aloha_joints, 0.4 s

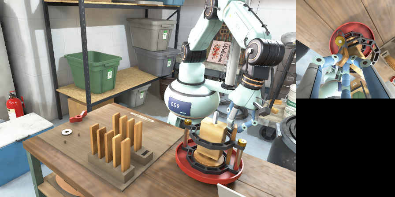R joints -44 42 71 -10 69 120, 452 388 192, 2 -14 -99, 31 -94 14, 6, tips 0 -17 145, 4 5 145, -7 6 144. Torso joints 320. Base. Camera 1121 528 549, -74 -54 -39, -60 80 4
[-0.761, 0.734, 1.231, -0.174, 1.210, 2.089, 0.04, 0.000, -0.017, 0.145, 0.004, 0.005, 0.145, -0.007, 0.006, 0.144, 0.320, 0.000, 0.000, 0.000]

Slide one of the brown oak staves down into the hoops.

[-0.762, 0.742, 1.235, -0.179, 1.200, 2.094, 0.00, 0.000, -0.016, 0.145, 0.002, 0.004, 0.144, -0.006, 0.005, 0.143, 0.320, 0.000, 0.000, 0.000]
